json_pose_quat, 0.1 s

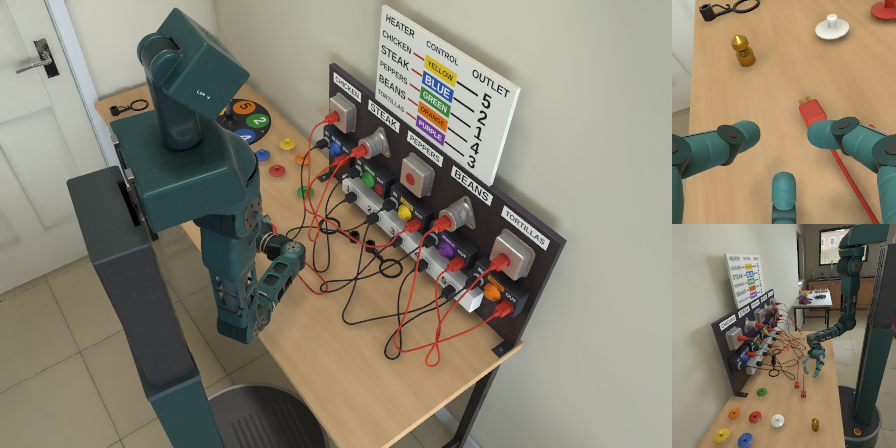R 214 368 88, 2 86 -51, 72 -36 -59, 40, tips 0 -28 152, 24 14 152, -25 14 152. Base. Camera -95 -730 1308, 33 59 -73, 88 -47 1
{"arm": {"position": [0.214, 0.368, 0.088], "rotation": [0.451, -0.801, -0.339, -0.200], "gripper": 0.040, "thumb": [0.000, -0.028, 0.152], "index": [0.024, 0.014, 0.152], "middle": [-0.025, 0.014, 0.152]}, "base": [0.000, 0.000, 0.000]}

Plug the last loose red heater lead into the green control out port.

{"arm": {"position": [0.228, 0.367, 0.082], "rotation": [0.472, -0.838, -0.240, -0.131]}}
